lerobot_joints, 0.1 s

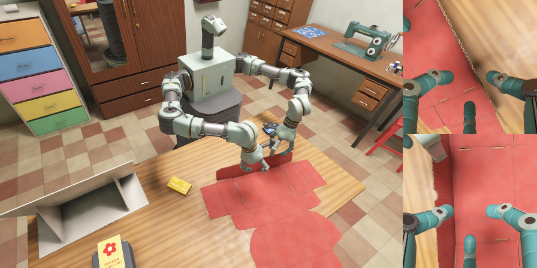R joints 102 32 -97 79 -95 85 -111, 605 -116 127, 12 37 -92, 68 -70 -19, 50, tips 0 -33 146, 29 17 147, -29 17 147. L joints 96 18 -86 74 -110 100 -168, 583 22 115, 3 -26 -97, -97 23 -10, 50, tips 0 33 146, 29 -16 146, -29 -17 147. Torso joints 223. Base. Camera 942 -610 876, -59 37 -71, 53 85 1
{"right_j1.pos": 102.4, "right_j2.pos": 31.9, "right_j3.pos": -96.7, "right_j4.pos": 79.1, "right_j5.pos": -94.5, "right_j6.pos": 84.7, "right_j7.pos": -111.5, "right_grip.pos": 35, "right_thumb_x.pos": 0.0, "right_thumb_y.pos": -33.0, "right_thumb_z.pos": 146.5, "right_index_x.pos": 28.5, "right_index_y.pos": 16.6, "right_index_z.pos": 146.8, "right_middle_x.pos": -28.7, "right_middle_y.pos": 16.6, "right_middle_z.pos": 147.0, "left_j1.pos": 96.4, "left_j2.pos": 17.7, "left_j3.pos": -86.2, "left_j4.pos": 74.4, "left_j5.pos": -110.3, "left_j6.pos": 100.3, "left_j7.pos": -168.0, "left_grip.pos": 35, "left_thumb_x.pos": 0.0, "left_thumb_y.pos": 33.2, "left_thumb_z.pos": 146.4, "left_index_x.pos": 28.6, "left_index_y.pos": -16.4, "left_index_z.pos": 146.1, "left_middle_x.pos": -28.9, "left_middle_y.pos": -17.0, "left_middle_z.pos": 146.8, "t1.pos": 222.7, "forward.pos": 0.0, "left.pos": 0.0, "turn_left.pos": 0.0}

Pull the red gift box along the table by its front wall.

{"right_j1.pos": 106.0, "right_j2.pos": 35.8, "right_j3.pos": -100.2, "right_j4.pos": 92.2, "right_j5.pos": -99.3, "right_j6.pos": 85.1, "right_j7.pos": -122.2, "right_grip.pos": 36, "right_thumb_x.pos": 0.0, "right_thumb_y.pos": -33.3, "right_thumb_z.pos": 146.8, "right_index_x.pos": 28.9, "right_index_y.pos": 16.7, "right_index_z.pos": 146.9, "right_middle_x.pos": -29.0, "right_middle_y.pos": 16.7, "right_middle_z.pos": 147.0, "left_j1.pos": 96.3, "left_j2.pos": 17.8, "left_j3.pos": -86.1, "left_j4.pos": 74.6, "left_j5.pos": -110.3, "left_j6.pos": 100.2, "left_j7.pos": -167.8, "left_grip.pos": 36, "left_thumb_x.pos": 0.0, "left_thumb_y.pos": 33.3, "left_thumb_z.pos": 146.4, "left_index_x.pos": 28.8, "left_index_y.pos": -16.5, "left_index_z.pos": 146.2, "left_middle_x.pos": -29.4, "left_middle_y.pos": -17.1, "left_middle_z.pos": 146.2, "t1.pos": 222.7, "forward.pos": 0.2, "left.pos": -0.1, "turn_left.pos": 0.0}
